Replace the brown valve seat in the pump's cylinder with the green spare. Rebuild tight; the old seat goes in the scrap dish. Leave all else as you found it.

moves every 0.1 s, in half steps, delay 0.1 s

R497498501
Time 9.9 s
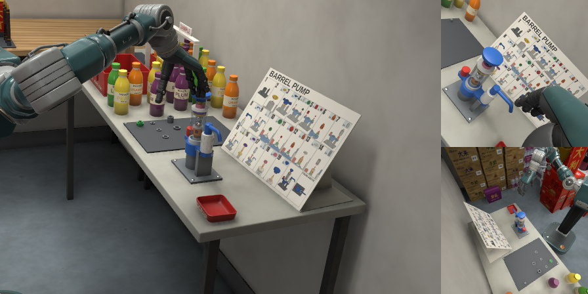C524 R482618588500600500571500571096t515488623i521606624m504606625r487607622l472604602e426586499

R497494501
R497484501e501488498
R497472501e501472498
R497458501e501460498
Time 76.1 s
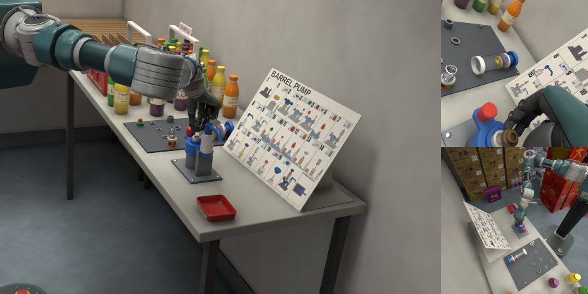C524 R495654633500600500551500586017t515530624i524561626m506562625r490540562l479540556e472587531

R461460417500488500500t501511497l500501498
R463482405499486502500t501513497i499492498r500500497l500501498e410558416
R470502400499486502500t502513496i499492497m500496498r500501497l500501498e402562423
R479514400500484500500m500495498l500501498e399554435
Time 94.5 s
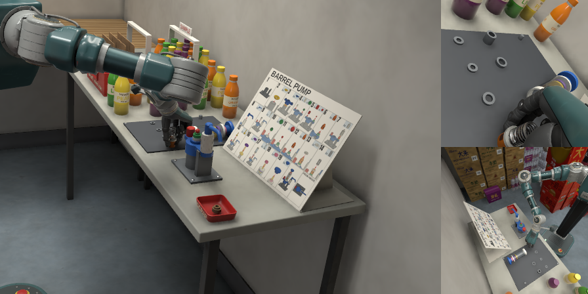C524 R476683668500600500551500586019t515526624i524559626m506560625r490540566l479539559e485603572

R496472498m500498499
R497452489t501509498i499495499m500497499r500500497l501501497
R496438478i499494498r500500497
R498426461l501501498
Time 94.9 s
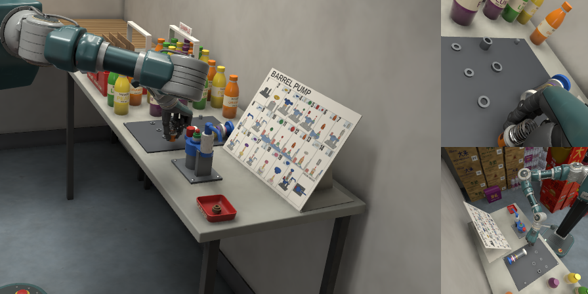C524 R476676667500600500551500586017t515528624i524560626m506560625r490540562l479540556e486601570

R501424445r500501497l500500498e490460432
R509426435t501510498i499494498l500500498e484458418
R518432430t501511498i499493498m500496499r500501497l500500498
R528438431t501512497m500496498l500501498
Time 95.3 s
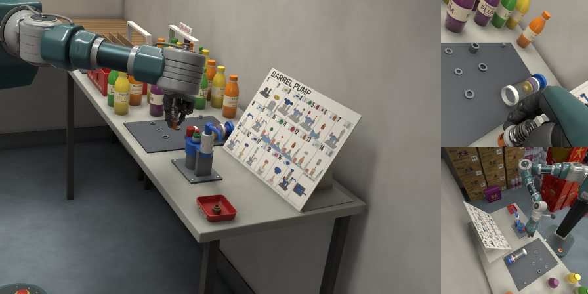C524 R478660654500600501551500586017t515528624i524559626m506560625r490541559l479540553e483592556

R537444431r500501498
R549452435l500501499
R554462442
R552478455
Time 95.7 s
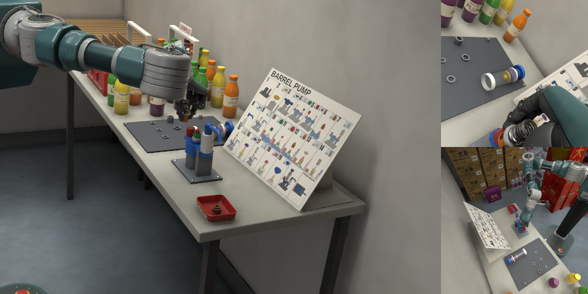C524 R487649640500600500551500586017t515528624i524559626m507560625r490542556l478542552e476589538

R545494469
R528508485
R510516494
R499514497
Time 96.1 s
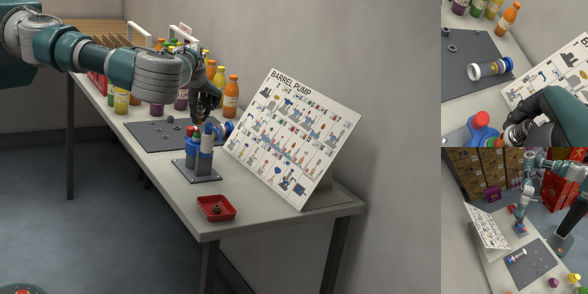C524 R496649635500600500551500586017t515528624i524559626m507560625r490542556l478542551e472589532

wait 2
R497498501
Ri498492497r499501499
R498502504
R500506504
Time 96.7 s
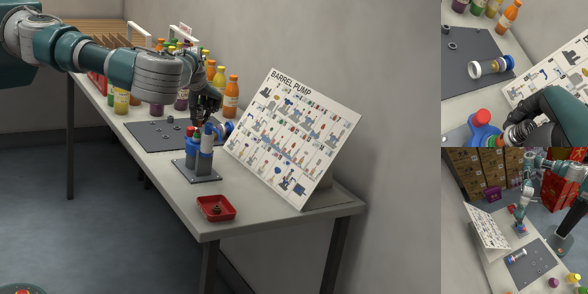C524 R496650634500600500551500586017t515528624i524559626m507560625r490542556l478542551e472590532

R498510504
R498510504
R496510503
R497510501
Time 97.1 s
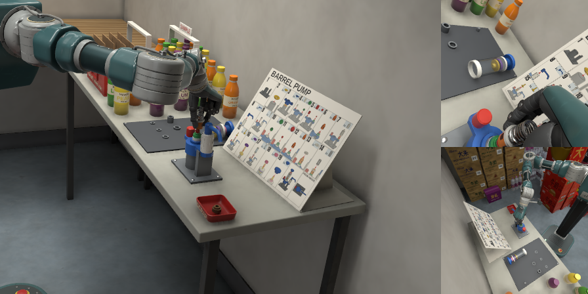C524 R496652635500600500551500586017t515528624i524559626m507560625r489543556l478542551e473590533

R498510499
R498510499
R496510500
R496510500
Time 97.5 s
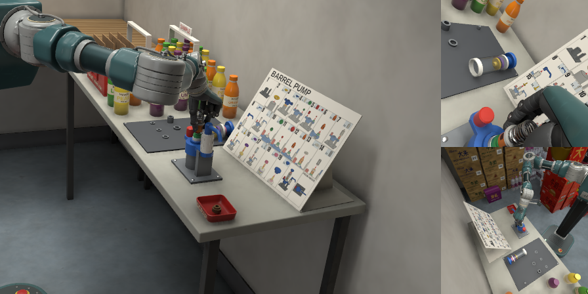C524 R496655635500600500551500586017t515528624i524559626m507560625r489543556l478542551e473590533

R497508501
R498508499
R498506499
R496504500
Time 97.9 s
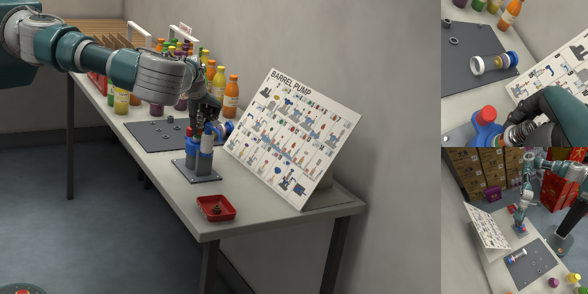C524 R496657635500600500551500586017t515528624i524559626m507560625r489543556l478542551e473591533

R496498500
hold
hold
hold
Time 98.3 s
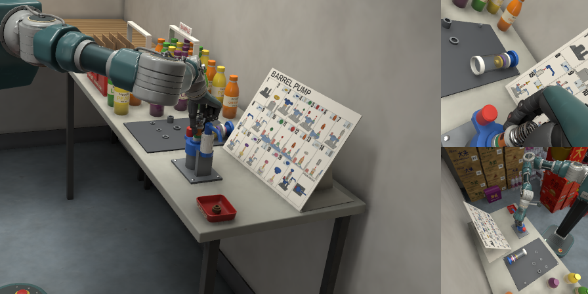C524 R496657635500600500551500586017t514528624i524559625m506560625r489543556l478542551e473591533

hold
hold
Rt502507499i499495499m500498500
Rt500501500i500499500m500499500
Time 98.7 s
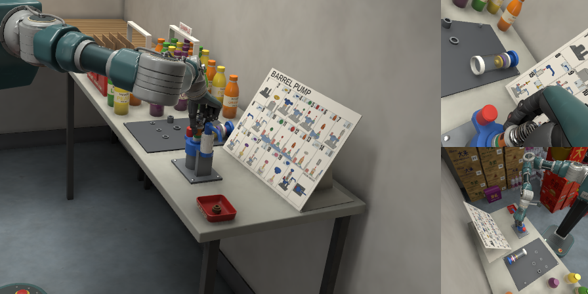C524 R496657635500600500551500586017t514528624i524559625m506560625r489543556l478542551e473591533

Rt500499500i500501500m500501500
Rt500499500i500501500m500502500
Rt500498500i500502500m500502500
Rt500498500i500503500m500503500
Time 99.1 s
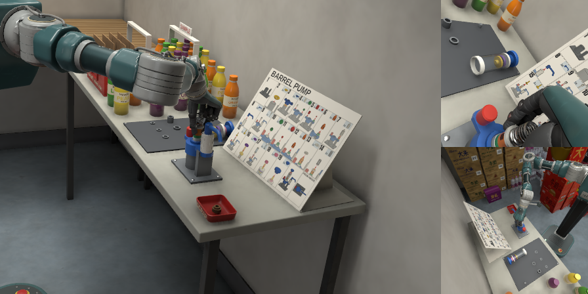C524 R496657635500600500551500586020t514526625i524560626m507561625r489543556l478542551e473591533

Rt500493500i500510500m500508500r500499502l500499502
R497498501t500489500i500515500m500513500r500499504l501498503
R497486501t500491500i500513500m500512500r501497505l501497504
R497472501t501496500r500499506l500500504
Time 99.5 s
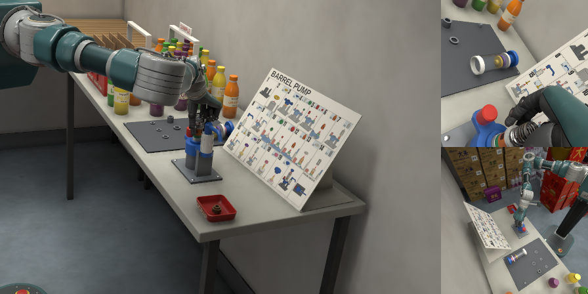C524 R496657635500600500551500586035t514520625i524570626m507570625r490542558l478541553e473591533

R497462501r500500504l500500503
R496456500r500500504l501500504
R497442501t500501500r500500502
R498432504500498500500r500500502
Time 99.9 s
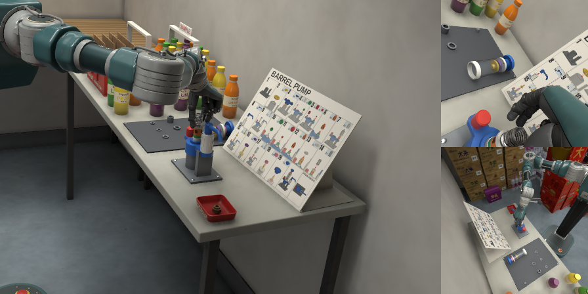C524 R496650635500600500551500586047t515516625i524577626m507577625r490541564l478540558e473590532

R498440521500490500500r500500501
R502454544500482500500
R507470571500470500500
R508482590498460499500
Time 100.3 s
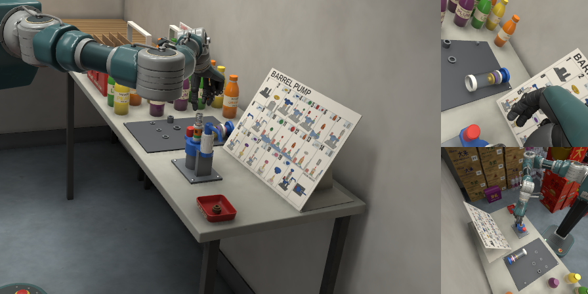C524 R497638639500600500545500589046t515516625i524577626m507577625r490540566l479539560e475588536

R510492599500452500500e540484594
R509498601500448500500e535490599
R510504599500448500500
R508510598500450500500
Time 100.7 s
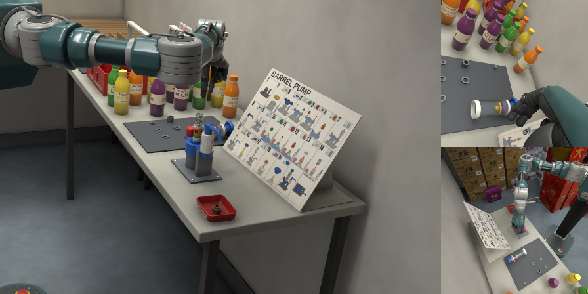C524 R499636660500600499513501599046t515516625i524577626m507577625r490540566l479539560e483585555

R508518590503456499500
R507524578503464499500
R503530551501476498500
R499528529501488498500
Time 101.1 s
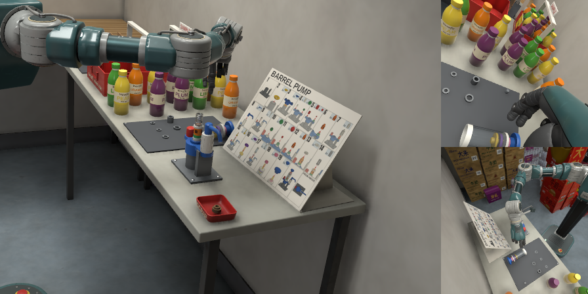C524 R502640679499600499481500598046t515516625i524577626m507577625r490540566l479539560e487589577

R500518509501496498500
R499504502
hold
R496498500
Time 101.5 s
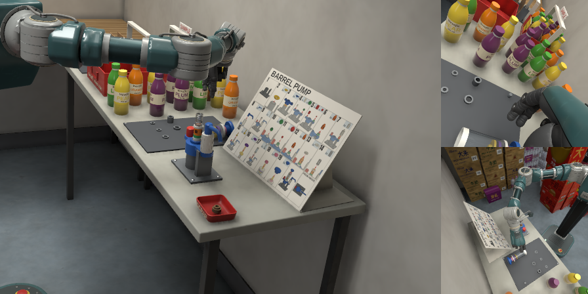C524 R502644683500600500475500597046t515516625i524577626m507577625r490540566l479539560e487591582

hold
Rt500497500i499504500m500502500r500500501
Rt500488501i499514501m499509501r500498512l500499504
Rt500479500i498523500m498519501r499508538l501500525
Rt500476498i498522498m498524500r495539553l497523546
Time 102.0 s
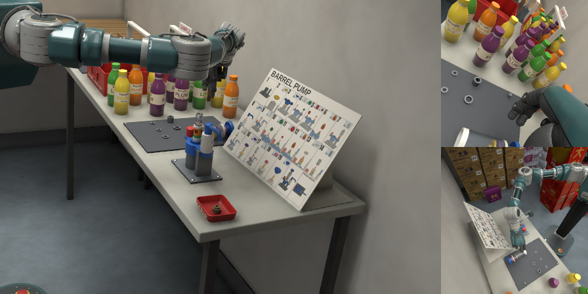C524 R502644683500600500475500597054t515513625i523583627m506580626r490539569l479539561e487591582

Rt500483498i498514497m498520499r498565540l492558539
Rt500491498r499550518l492559518
Rr501525501l495541496
Rr500512498l500514495
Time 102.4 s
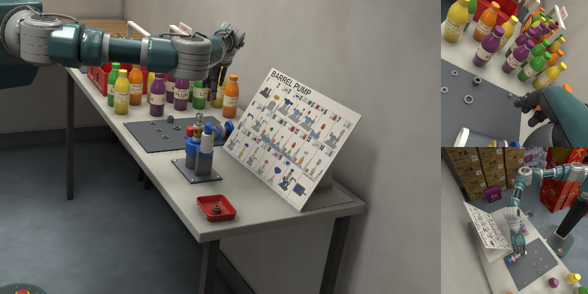C524 R502644683500600500476500597096t515489623i521605625m504605626r487595624l472588609e487591582

R497502501500498500500t500507501i500497501m500497500r500503498l501495502
R502518505501494498500t500513501i500492501m500492500r500494499l501492504
R503538511502488496500t500509501i500489501m500488500r500489500l501493503e499518524
R507558517501480494500t500506500i500489500m500488500r500490500e496526534
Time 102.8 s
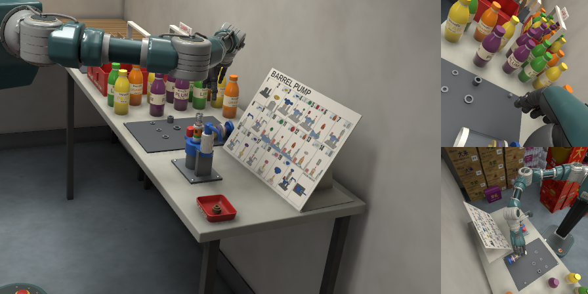C524 R503645684501600500474500596093t515495624i521602625m504603625r488601622l472595607e486592583

R508568520502474492500t500504500i499500500m501500500r500497500l500501500
R508574520504474493500t500510500i500499500m500501500r500498500l500500501
R507572517503480495500t500502500m500499500
R505576512502488496500t500504501i500495500m500496500
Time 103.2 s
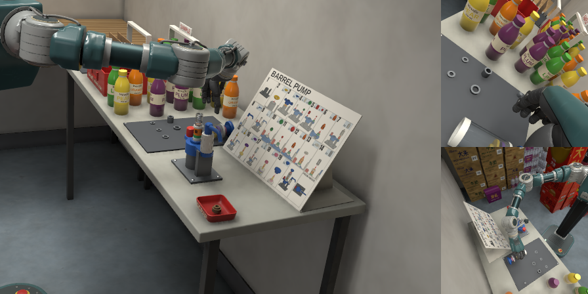C524 R505659688505600502458500591077t515503624i521595626m504596625r488592622l472594608e485600591

R503572508t500497500i500499500m500498500
R501562503t500499500e490528524
R497548501t500498500i500499500m500497500l500498501e491522518
R496536498t500499500e494518512
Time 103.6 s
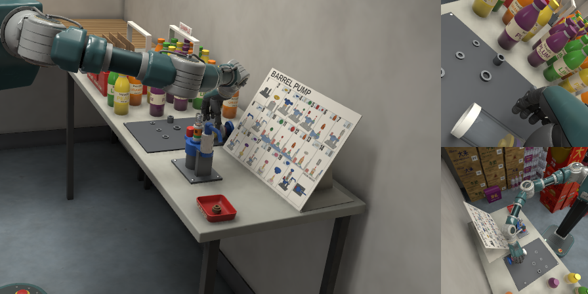C524 R507674690506600503453500588073t515504625i521592626m504593625r488591622l472592608e483608597

R496528498m500498500e495518511
R498514499l500501500
hold
hold
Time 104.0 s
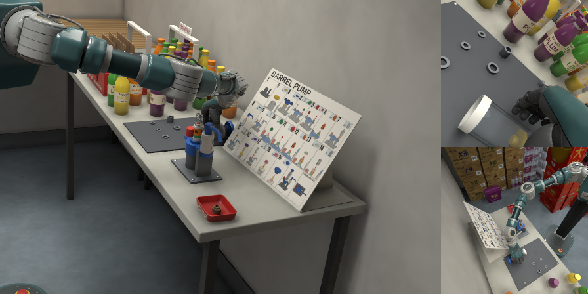C524 R507681690506600503453500588072t515503625i521591626m504590625r488591622l472591609e482611598

hold
hold
hold
R498496499
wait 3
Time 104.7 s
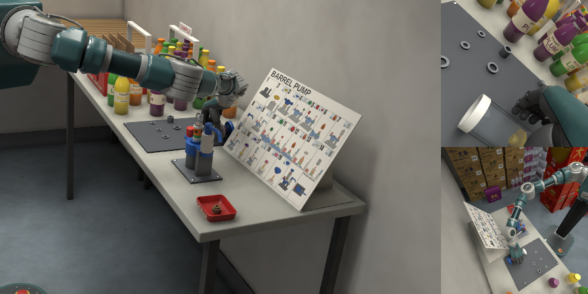C524 R507680690506600503453500588072t515503625i521591626m504590625r488591622l472592608e482611598

Rt500504500i500496500m500495500r500496500l500495501
hold
Rt500504500i500496500m500495500r500496500l500494500
Rt500504500i500496500m500495500r500496500l500495500
Rt500504500i500496500m500495500r500495500l500495500
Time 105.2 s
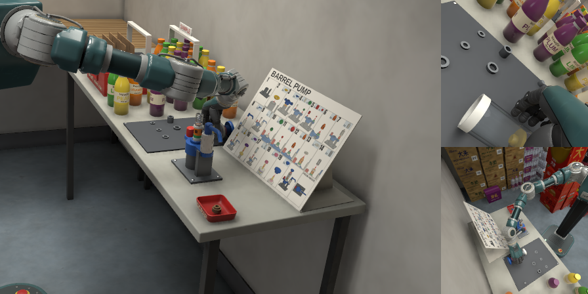C524 R507680690506600503453500588064t515507625i521586626m504585625r488587622l472585609e482611598

Rt500504500i500496500m500495500r500495500l500495500
Rt500504500i500496500m500495500r500495500l500495500
Rt500504500i500495500m500495500r500495500l500495500
Rt500504500i500495500m500495500r500495500l500495500
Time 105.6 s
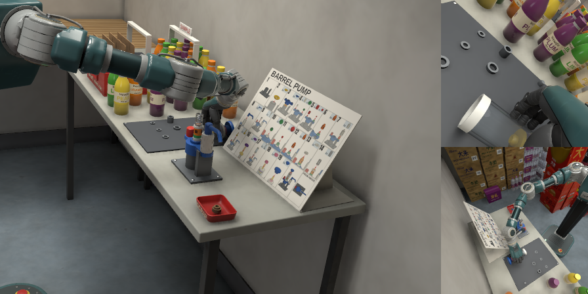C524 R507680690506600503453500588053t515512625i521581626m504579626r488581622l472578609e482611598

Rt500504500i500495500m500495500r500495500l500495500
Rt500504500i500495500m500494500r500495500l500495500
Rt500499500i500495500m500500499r500494500l500495500
Ri500494500r500494500l500495500
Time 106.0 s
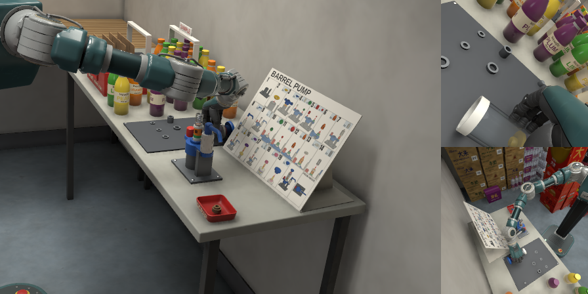C524 R507680690506600503453500588045t515515625i521575626m504574626r488575622l472572609e482611598

R496496498t500505499i500498499m500498499r500499500l500499500
R496486498t501516498i500496499m500495500r500498499
R496474500t502525496i500492498m500493499r500497499
R486454497501500494500t501525495i500488498m500493499
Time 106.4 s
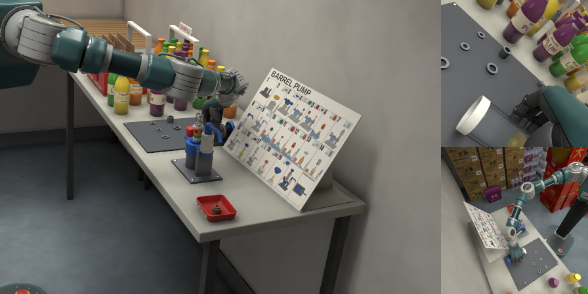C524 R507679689506600503453500588043t516516624i521573625m504573625r488573622l472570609e482610597

R478438491505502487500t500525495i500487497m500491498l500499500
R469430482509504473500t500524495i500486497
R457436478514504460500
R449448476516504455500
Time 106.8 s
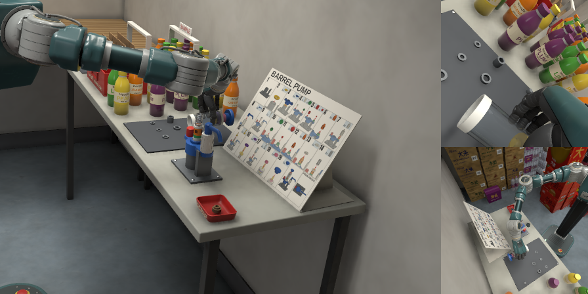C524 R503667687520598508455502589042t516516625i521573625m504573625r487573622l472569609e485603588

R447460477518504455500e505448446
R448472478516504459500
R449480481515504463500
R452486480516504461500e494540468
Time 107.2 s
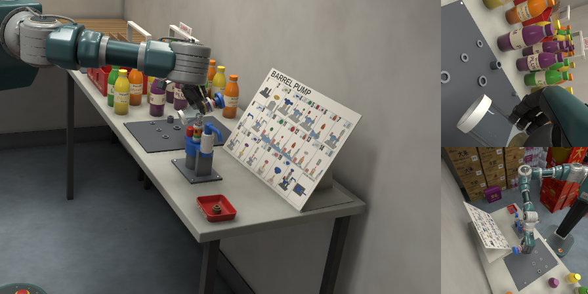C524 R493659682550585518459505591042t516516625i521573625m504573625r487573622l472569609e486593574

R453488478517504457500
R452490475516504455500
R449494476517504453500t499524495
R448498478517506453500
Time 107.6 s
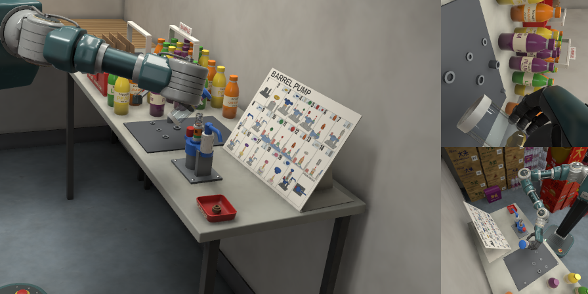C524 R484656678573563526463505593042t516516625i521573625m504573625r487573622l472569609e485602568

R448502478519504454500
R447506477517504453500
R446512475517504453500e482562518
R443524475517504453500e478566525
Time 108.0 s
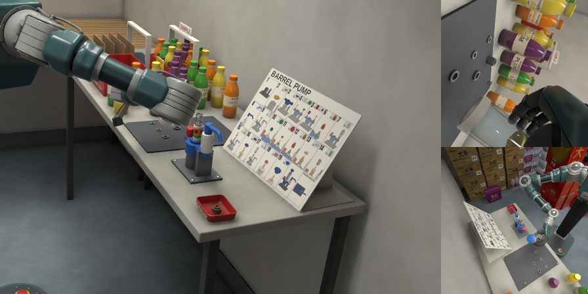C524 R474656672590532529468504595042t516516625i521573625m504573625r487573622l472569609e482615568

R443536475517504453500e471574526
R451548477516504461500t498524494i500487497e468570524
R467556485511502470500
R483552494507500481500
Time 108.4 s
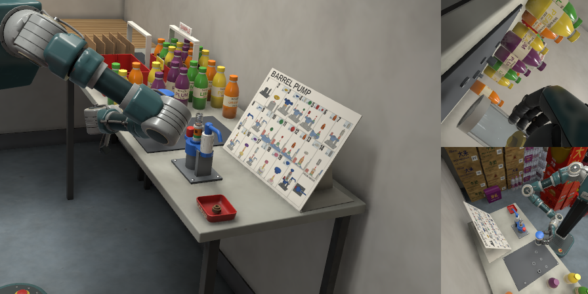C524 R464663667596501528472501596042t515516624i521573625m504573625r487573622l472569609e477630574

R493538496
R498518499
R497506501498502499500
hold
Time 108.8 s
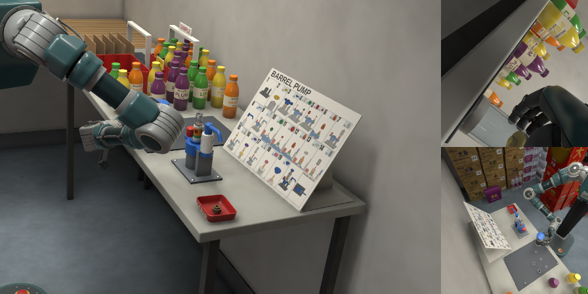C524 R463670667596495528472500596042t515516624i521573625m504573625r487573622l472569609e473636575

hold
hold
R500500500
R500504500
R499506502
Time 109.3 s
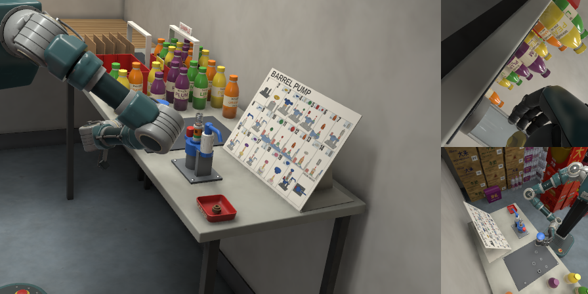C524 R463670667596494527473501596042t515516624i521573625m504573625r487573622l472569609e473636576

R497506501
R497506501
R497498501
R498498499
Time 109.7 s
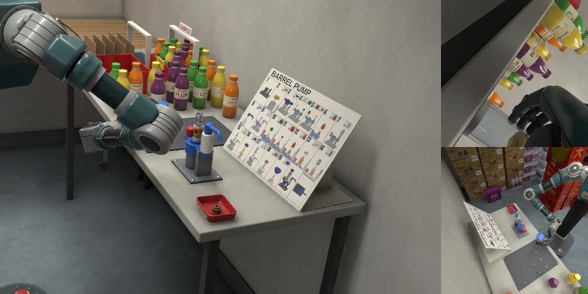C524 R463671667596494527473500596042t514516624i521573625m504573625r487573622l472569609e473637576

hold
Rt501525495i499488498m501491497r501496499
hold
hold
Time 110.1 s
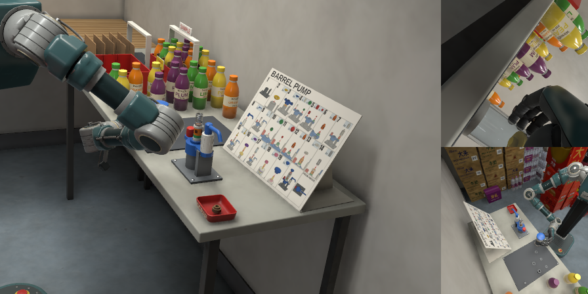C524 R463671667596494527473501596042t514516624i521572625m504573625r488573622l472569609e473636576

Rt501521496i500490498m500492498r500497499
Rt500509499i500496499m500497499r500499500
Rt499500500i500501500m500501500r500501500
Rt499499500i500501500r500502500l500501500
